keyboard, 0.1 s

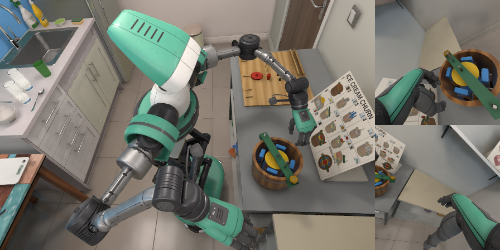R 22 573 126, 0 100 0, 94 0 -33, 96, tips 15 -12 123, 21 106 124, 4 106 125, -13 107 122, -28 104 102. L 347 809 500, 1 100 -1, -25 1 97, 42, tips 15 -18 124, 24 -75 125, 6 -75 125, -10 -41 66, -21 -39 59. Base. Camera 1004, -10 80 60, 99 13 0

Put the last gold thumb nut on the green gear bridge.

L> d6 f4 w23 q4
